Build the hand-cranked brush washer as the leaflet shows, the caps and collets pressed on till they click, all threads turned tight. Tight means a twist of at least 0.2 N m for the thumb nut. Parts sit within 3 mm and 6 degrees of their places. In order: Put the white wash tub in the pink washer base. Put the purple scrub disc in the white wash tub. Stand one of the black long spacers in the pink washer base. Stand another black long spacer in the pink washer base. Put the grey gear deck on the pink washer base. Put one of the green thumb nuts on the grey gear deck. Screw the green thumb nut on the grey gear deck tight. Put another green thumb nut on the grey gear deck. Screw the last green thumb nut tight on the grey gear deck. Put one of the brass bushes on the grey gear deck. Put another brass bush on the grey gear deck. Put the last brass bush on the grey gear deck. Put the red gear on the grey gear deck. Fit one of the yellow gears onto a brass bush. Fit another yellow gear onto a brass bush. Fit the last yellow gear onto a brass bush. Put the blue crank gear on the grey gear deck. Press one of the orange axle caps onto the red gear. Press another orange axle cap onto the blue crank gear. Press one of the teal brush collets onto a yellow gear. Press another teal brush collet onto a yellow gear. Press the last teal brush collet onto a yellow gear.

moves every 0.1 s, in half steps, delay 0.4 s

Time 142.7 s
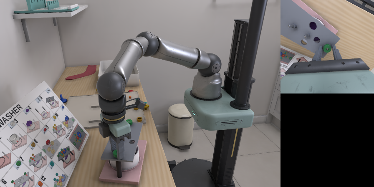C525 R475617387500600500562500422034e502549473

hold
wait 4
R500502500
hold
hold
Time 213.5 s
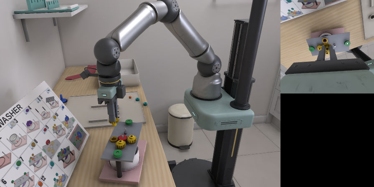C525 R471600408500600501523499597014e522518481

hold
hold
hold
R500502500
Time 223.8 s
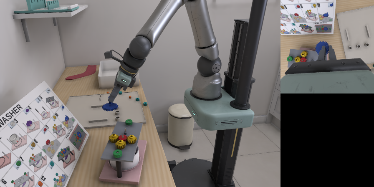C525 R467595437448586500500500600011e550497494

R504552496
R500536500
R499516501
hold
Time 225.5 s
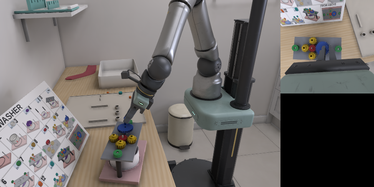C525 R480609422448586503506500600011e546502482

hold
hold
R500500500500500500510
R500500500500500500509
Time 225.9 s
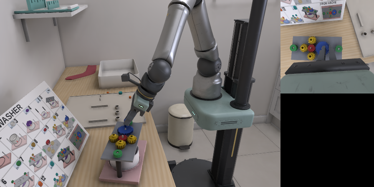C525 R480611422448586503506500600011e545503480

hold
hold
hold
hold
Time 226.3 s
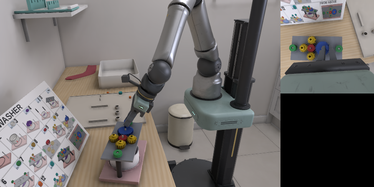C525 R480612422448585503506500600021e545503480

R508474500
R516450507501500499510
R511454538501498493500
R499474571502494489500
R495496594504492487500
R495512605502494486500
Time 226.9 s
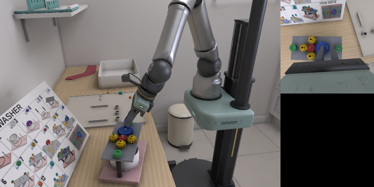C525 R481610421448586503506500600020e546502481

R495520608502494486500
R495520608502494486500
R495520608502494486500
R494520606502492486500
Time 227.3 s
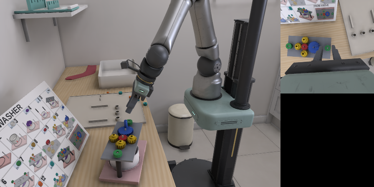C525 R482603435454589503502498600030e552497492

R495520605502492486500
R495520605502494489500
R495520608502494489500
R495520608502492486500
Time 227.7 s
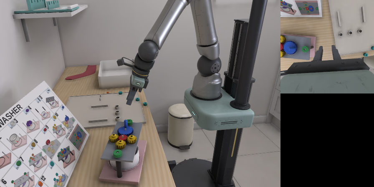C525 R481608460464593502497497600030e556494502

R494520606502492486500
R495520605502492486500e480508542
R496520606502492486500e476510546
R495520608501492487500e473510543
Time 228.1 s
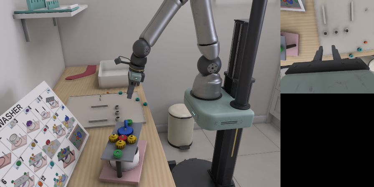C525 R480612483473596501491496600030e557493508

R495520605501492487500
R495522605501492487500
R495530602500492486500
R496542592500494486500
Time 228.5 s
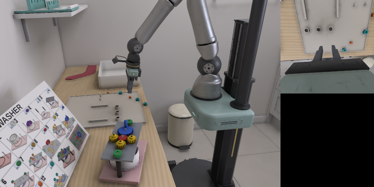C525 R479617507484599501485497599030e552495517

R498556558501496490500
R501562523503496494500
R500550506
R500534500500500500500
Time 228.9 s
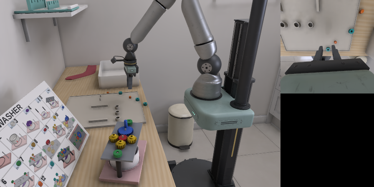C525 R479622531495600500478499598030e545499528

R500516497
R499506499
R500500500
hold
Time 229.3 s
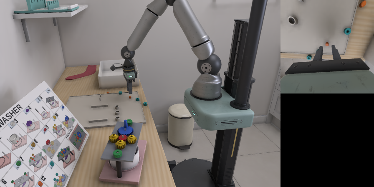C525 R478634539500600500476500597030e535505535

hold
hold
R500512500
R500522500
R500524500
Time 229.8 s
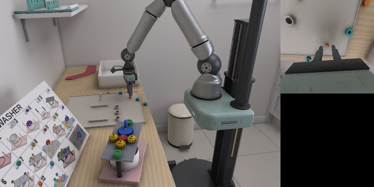C525 R478636539500600500476500597030e534506535

R500520500
R500512500
hold
hold
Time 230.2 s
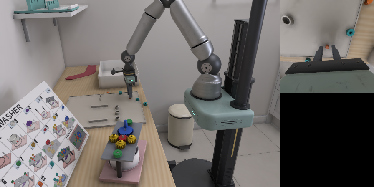C525 R478640539500600500476500597030e532507536

R500500500500500500470
hold
hold
hold
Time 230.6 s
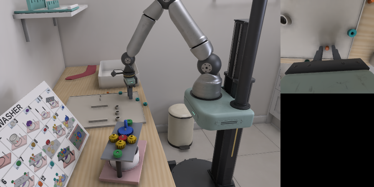C525 R479642539500600500476500597030e530509536

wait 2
R500474500
R500446494
R501438473500496500500
R500442448500494500500
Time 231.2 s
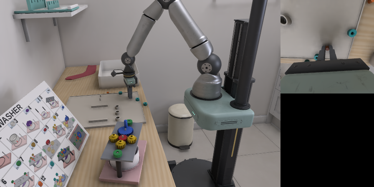C525 R479642539500600500476500597013e530509536

R502452422500494500500
R501464405500492500500
R499472398499492499500
R501474397499492499500
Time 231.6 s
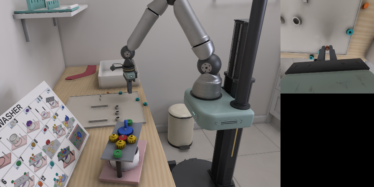C525 R478631535500600500474500597013e536504533

R502476398500492500500
R501476400500492500500
R501474400500492500500
R499474398500492500500e496502475
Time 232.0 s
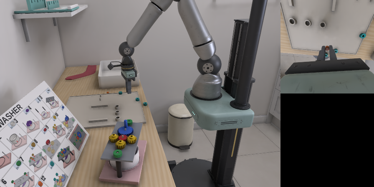C525 R478623514500600500469500595013e541500524

R499476398499492499500
R501476400499492499500
R502474398500492500500
R502474398500492500500
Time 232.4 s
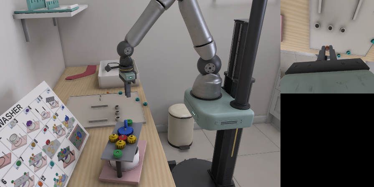C525 R478617491500600500463499593013e542499515

R499476398499492501500
R499476398499492501500
R501474400500492500500
R501476400499492499500
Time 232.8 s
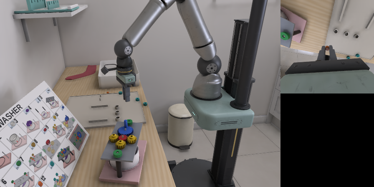C525 R479611468500600501457500590013e540500509

R499476398499492499500
R499474398500492500500
R502476398500492500500
R501480400499492501500
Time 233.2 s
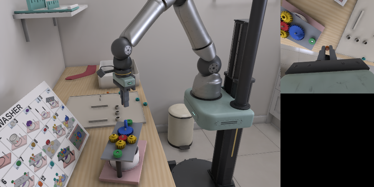C525 R478605445500600500452500588013e536502501

R500490401499492501500
R501504408500494500500e470542447
R501532443500496500500
R498552479499496501500
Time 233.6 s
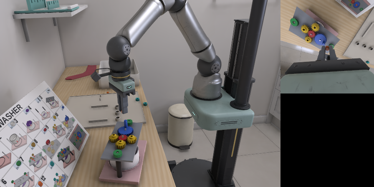C525 R479600422501600500446500584013e530508490

R498548496
R500534500
R501516501
hold
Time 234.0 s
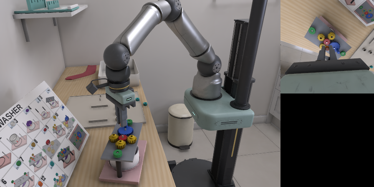C525 R478604406500600501443500582013e524516479

hold
hold
R499504501
R499508501
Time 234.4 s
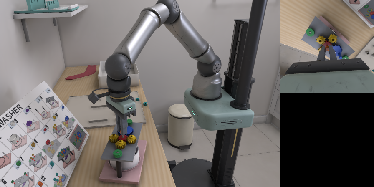C525 R478610406500600500442500582013e522518478

R500510500
R500510500
R500510500
R499508499
R499508499
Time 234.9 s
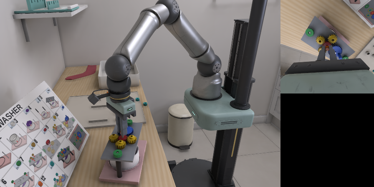C525 R478611406500600500442500582013e522519478

R500510500
R500512500
R500512500
R500518500
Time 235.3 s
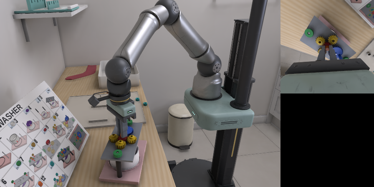C525 R478613406500600500442500582013e522519478

R500522500
R499524501
R499528501
hold
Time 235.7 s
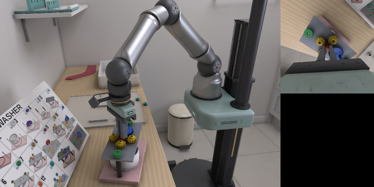C525 R478614406499600500442500582013e521520477

R499528501
hold
hold
hold
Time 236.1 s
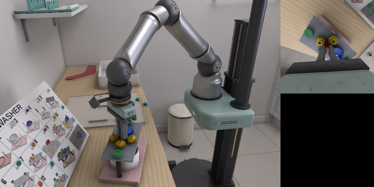C525 R478615406499600499442500582014e521520477

R499510501
R499500501
R499496501
hold
hold
